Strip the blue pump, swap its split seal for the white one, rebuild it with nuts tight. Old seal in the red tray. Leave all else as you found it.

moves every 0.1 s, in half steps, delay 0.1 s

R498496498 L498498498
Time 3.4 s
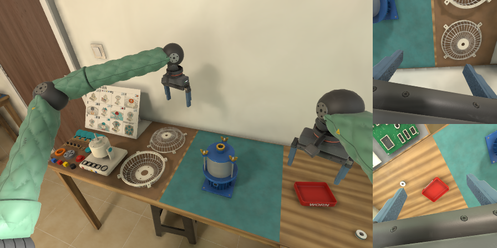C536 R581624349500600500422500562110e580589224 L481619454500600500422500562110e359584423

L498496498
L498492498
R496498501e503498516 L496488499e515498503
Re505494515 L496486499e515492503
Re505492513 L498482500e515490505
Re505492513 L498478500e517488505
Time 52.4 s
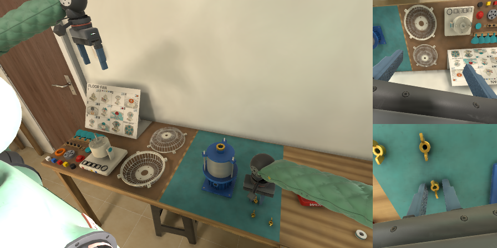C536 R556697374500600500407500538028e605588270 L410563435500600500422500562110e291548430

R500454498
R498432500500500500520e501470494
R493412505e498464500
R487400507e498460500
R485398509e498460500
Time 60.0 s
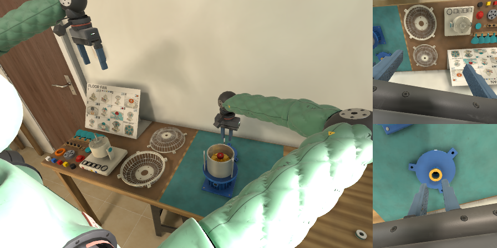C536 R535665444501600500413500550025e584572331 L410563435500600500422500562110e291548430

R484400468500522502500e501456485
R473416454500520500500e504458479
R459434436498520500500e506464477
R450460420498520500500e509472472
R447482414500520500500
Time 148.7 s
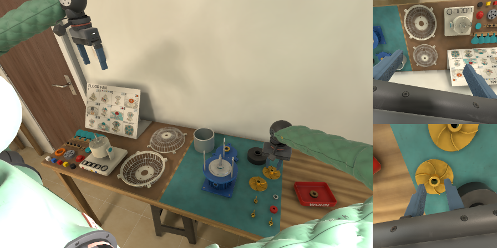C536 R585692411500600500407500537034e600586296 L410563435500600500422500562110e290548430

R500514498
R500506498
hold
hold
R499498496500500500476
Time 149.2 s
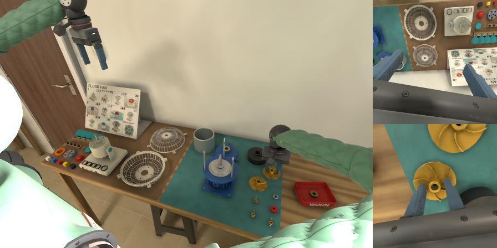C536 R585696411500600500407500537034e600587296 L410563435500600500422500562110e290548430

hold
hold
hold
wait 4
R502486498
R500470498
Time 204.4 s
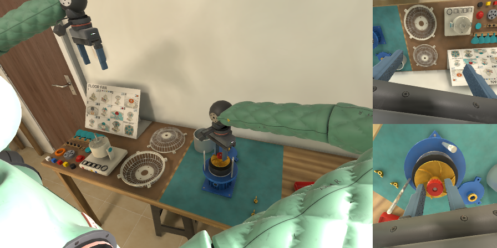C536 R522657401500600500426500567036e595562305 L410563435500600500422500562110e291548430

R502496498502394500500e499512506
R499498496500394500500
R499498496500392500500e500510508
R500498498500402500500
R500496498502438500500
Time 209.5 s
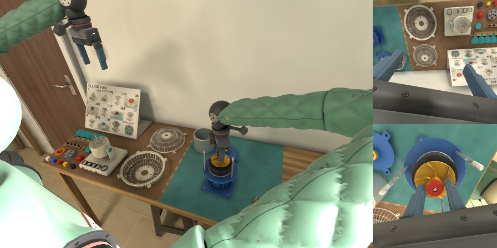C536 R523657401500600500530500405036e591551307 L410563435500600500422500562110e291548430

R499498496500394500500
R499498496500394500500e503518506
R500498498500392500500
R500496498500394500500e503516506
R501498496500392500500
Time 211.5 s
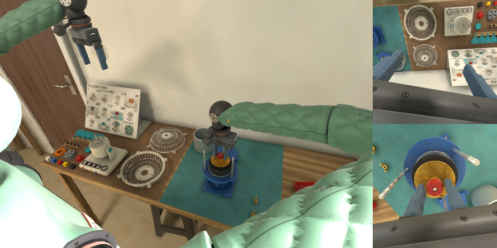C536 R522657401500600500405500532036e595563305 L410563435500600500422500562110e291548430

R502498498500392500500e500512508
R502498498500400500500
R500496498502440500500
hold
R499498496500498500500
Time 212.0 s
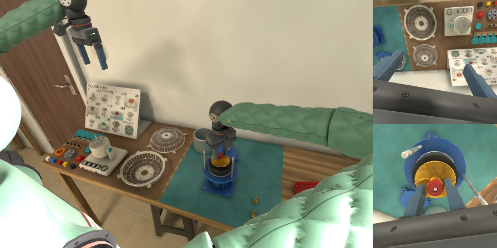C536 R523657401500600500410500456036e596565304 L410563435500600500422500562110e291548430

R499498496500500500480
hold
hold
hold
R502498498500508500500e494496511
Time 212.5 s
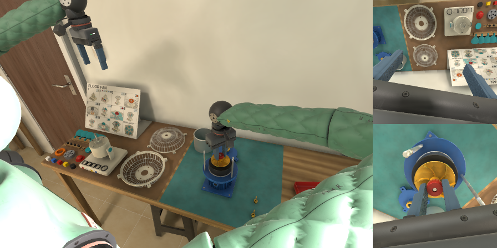C536 R522657401500600500411500455027e596565304 L410563435500600500422500562110e291548430

R502498498500544500500
R502498498500582500500
R502498498500600500500e496498511
R502498498500602500500
R502498498500602500500e496498511
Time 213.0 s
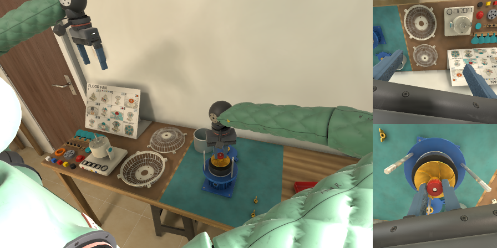C536 R522657401500600500401500516027e595563305 L410563435500600500422500562110e291548430

R502498498500602500500
R502498498500600500500e496494509
R502498498500602502500
R502498498500602502500e496498509
R502498498500604500500
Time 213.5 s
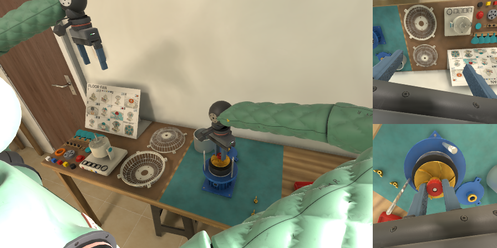C536 R522657401500600500458500591027e594561305 L410563435500600500422500562110e291548430

R502498498500600500500
R500498498500604500500e496498511
R500498498502606500500
R500498498502598500500e494494511
R500498498500560500500
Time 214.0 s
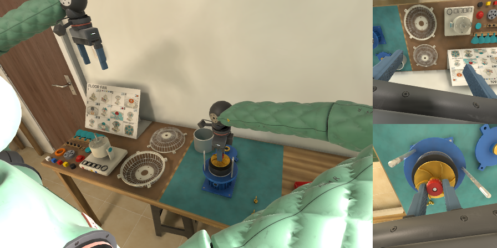C536 R523657401500600500550500587027e594559305 L410563435500600500422500562110e291548430

hold
hold
hold
R502496498500502500511
hold
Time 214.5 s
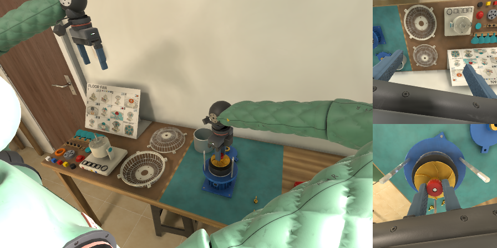C536 R523657401500600500564500577033e594558306 L410563435500600500422500562110e291548430

hold
R499494496
R499484496
R500470498
R500450498
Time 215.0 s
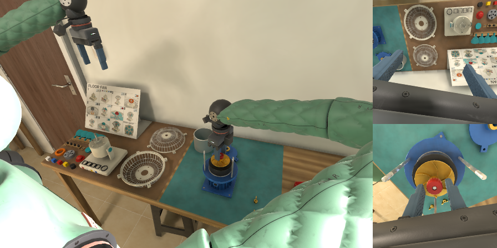C536 R523654401500600500565500576038e593557305 L410563435500600500422500562110e291548430

R499434504502496500488e492474500
R492444524500484500500e486478521
R486462545500474500500e480492546
R479480563500468500500e475504564
R479494573500464500500e471514575
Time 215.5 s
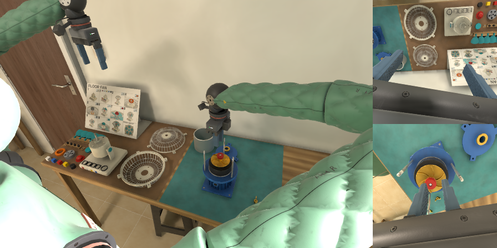C536 R520642411500600500550500586026e589552311 L410563435500600500422500562110e291548430

R478500575500462500500e468516577
R477500574502462500500
R477504572502462500500
R477506574502462500500
R477512574502462500500
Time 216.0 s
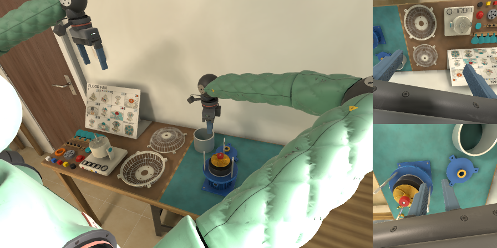C536 R513643432500600500516500599026e581556330 L410563435500600500422500562110e291548430

R477516574500462500500
R477520574500462500500e457532571
R477522574502462502500
R479524569502464500500
R481524569502462500500
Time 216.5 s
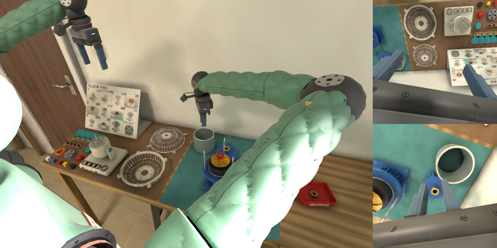C536 R507650453500600499480500598026e570564347 L410563435500600500422500562110e291548430

R481524569502462500500
R479526569502462500500
R479536563502464500500
R483546552502464500500
R490554532500470500500
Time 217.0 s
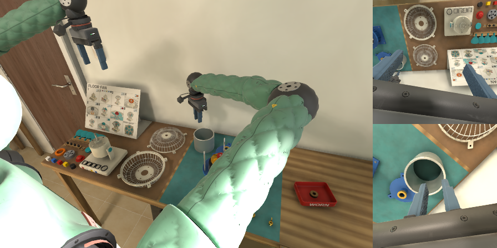C536 R501660472500600500446500584026e558575362 L410563435500600500422500562110e291547430

R497552515502482500500e473542528
R499540504502490500500
R500524498
R499508496
hold
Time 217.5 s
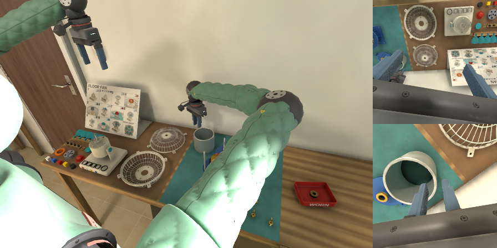C536 R501670474500600500438500579026e556580364 L410563435500600500422500562110e291547430

hold
hold
R502506498
R502516498
R502530498
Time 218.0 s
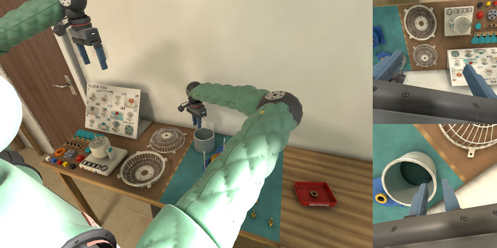C536 R501672474500600500438500579026e556582365 L410563435500600500422500562110e291548430

R502538498
R500538498
R500526498
R499512496
R501502496
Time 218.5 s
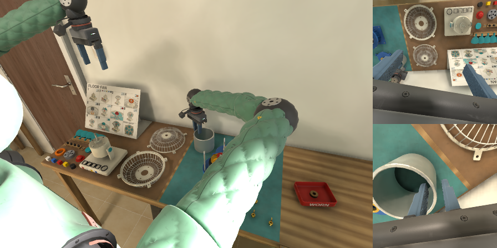C536 R501681475500600500439500579026e555587365 L410563435500600500422500562110e291548430

hold
R502498498500500500474
hold
hold
hold
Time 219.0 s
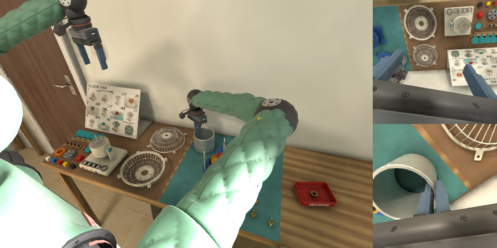C536 R501681474500600500439500579006e555587365 L410563435500600500422500562110e291548430

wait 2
R500486498
R499470496
R500444492
R502420487
R505406475e506452491
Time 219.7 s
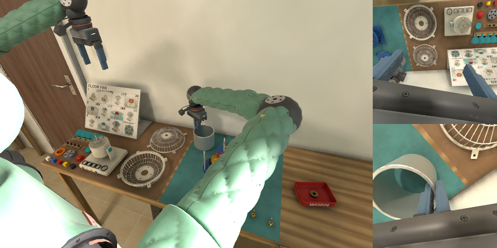C536 R501671474500600500439500579006e557581363 L410563435500600500422500562110e291547430

R509398460
R513398451
R512400447
R512404447
R514404444
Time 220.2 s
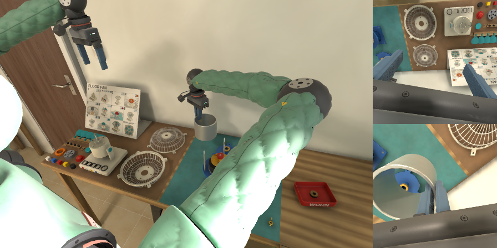C536 R504645461500600501439499579006e566565352 L410563435500600500422500562110e291547430

R513404440e523454461
R514410434e523454459
R516424422e529462450
R521442408e537474440
R523464398e542486433
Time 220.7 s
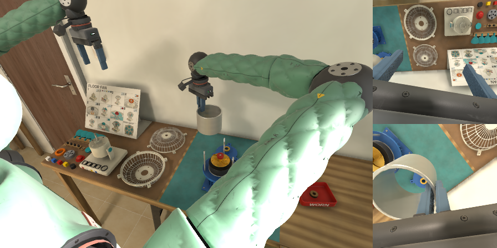C536 R508625442500600501439499579006e576552335 L410563435500600500422500562110e291548430

R525482395e542494433
R524494400e539500436
R520494404e535502438
R515496420e527504450
R513498440e518506466
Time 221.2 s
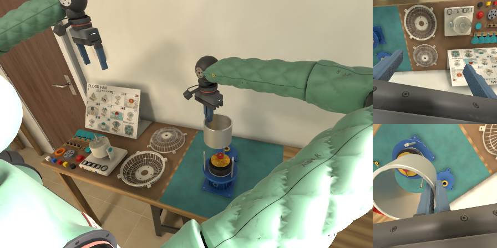C536 R513623417500600501439499579006e587550315 L410563435500600500422500562110e291548430

R509506464e509508484
R505510483e504510499
Re500508508
R501498496
hold
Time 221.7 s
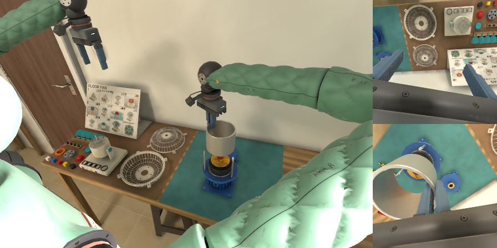C536 R514625412500600500439500579006e589551311 L410563435500600500422500562110e291548430

hold
hold
R501494496498498498500
R501500496
R499512496
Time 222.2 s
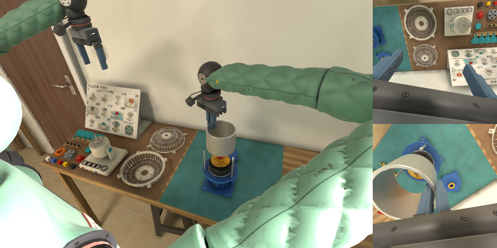C536 R514625412500600500438500578006e589552311 L410563435500600500422500562110e291548430

R499526496
R501542496
R501552496e503530516
R501558496e500532520
R501556496e501532518
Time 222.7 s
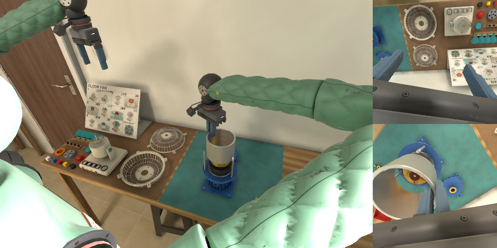C536 R514639412500600500438500578006e590558313 L410563435500600500422500562110e291548430

R499554496e498528521
R499546496e497524519
R500540498e497524519
R501534496e499528516
R501526496e499522515
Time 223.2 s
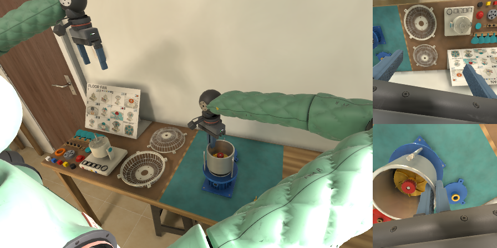C536 R514653412500600500438500578006e591565316 L410563435500600500422500562110e291548430

R501516496e496512513
R500508498e496510513
R500502498e498510511
Re498504509
hold
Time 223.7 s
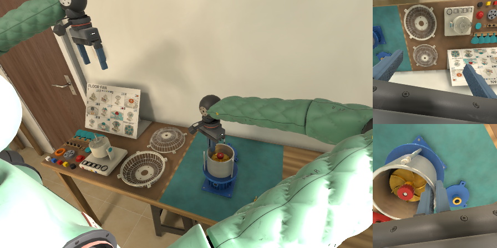C536 R514656412500600500438500578006e591567317 L410563435500600500422500562110e291548430

hold
R502498498500500500518
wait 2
R499496496
R499486496
R500472498
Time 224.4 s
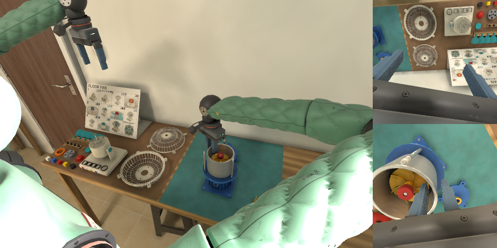C536 R514656411500600499438501578024e591566316 L410563435500600500422500562110e291548430

R502452498e498482498
R502438500502500500524e495472497
R510438510500496500500e493476503
R519450527500490500500e492488512
R536474552500484500500e490506524
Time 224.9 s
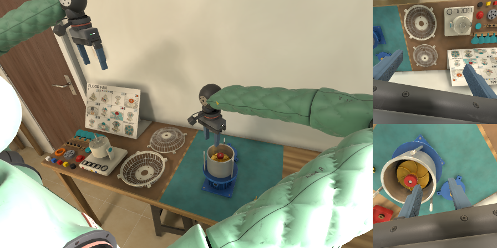C536 R516643414500600500436500577048e590560315 L410563435500600500422500562110e291548430

R548494570500480500500e487518537
R553518577500478500500e484530546
R553534577502476500500e481534550
R545556567502476500500
R539572556502476500500
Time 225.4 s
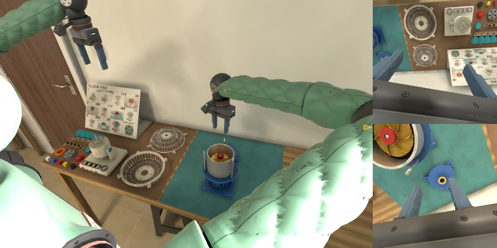C536 R529646434500600500422500562048e587566325 L410563435500600500422500562110e291548430

R531584543500476500500
R527590536502476500500
R522590528502476500500e483556538
R516586521502480498500
R508574511502486498500
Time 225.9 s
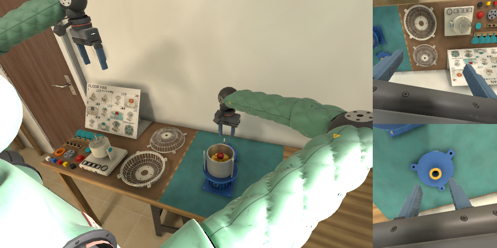C536 R537670445500600499410500543048e583580333 L410563435500600500422500562110e291548430

R502558502502490500500
R504538499
R501522496
hold
R500500498
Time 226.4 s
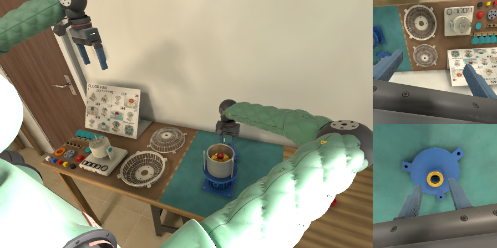C536 R537683446500600500407500538048e583586335 L410563435500600500422500562110e291548430

hold
hold
R502504498
R502516498
R500530498
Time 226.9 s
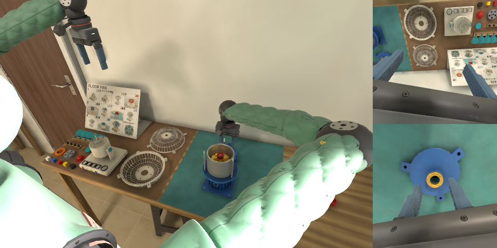C536 R537684447500600500407500538048e583588335 L410563435500600500422500562110e291548430

R500540498
R500536498
R500526498
R499512496
R499504496
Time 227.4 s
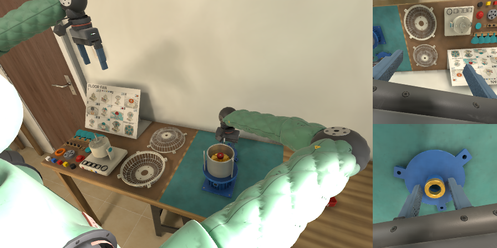C536 R537694447500600500407500538048e582593336 L410563435500600500422500562110e291548430

R500500498
R500498498500500500473
hold
hold
hold
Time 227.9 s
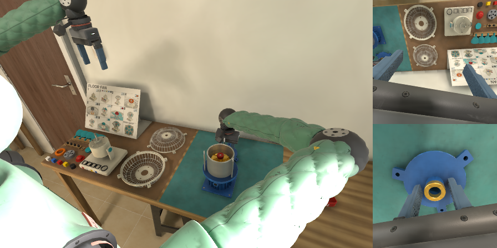C536 R537694447500600500407500538033e582593336 L410563435500600500422500562110e291548430

hold
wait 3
R500486498
R500470498
R502444498e499474504
R501420496
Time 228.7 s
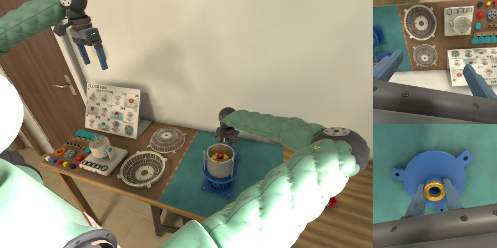C536 R537691447500600500407500538031e582589336 L410563435500600500422500562110e291548430

R499400496
R499392496
R502384498
R502386498e496450499
R499388496e494448499
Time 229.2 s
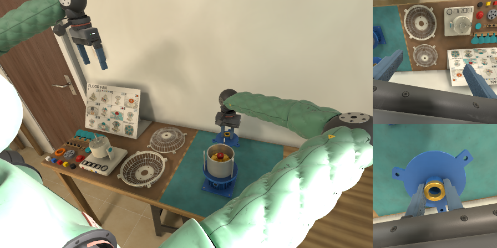C536 R537663446500600500407500538031e584575332 L410563435500600500422500562110e291548430

R499388492
R493402473
R486418450
R477444423
R472472406e523486451
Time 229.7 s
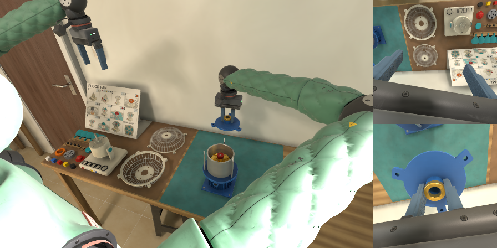C536 R535638439500600501407500538031e587563322 L410563435500600500422500562110e291548430

R468488396e524490446
R468494394e522494447
R468498398e521498449
R470498408e518502456
R476502425e514506467
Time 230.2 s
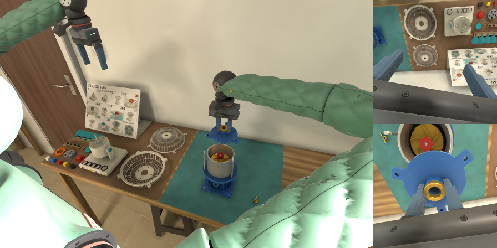C536 R526636412501600501407500538031e594559305 L410563435500600500422500562110e291548430

R483506442e510508478
R489510465e505510493
R495512485e501510504
R499508494
hold
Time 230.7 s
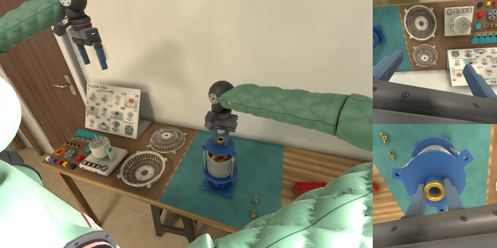C536 R523639401500600500407500538031e596561301 L410563435500600500422500562110e291548430

R501496496
hold
hold
hold
R500500498
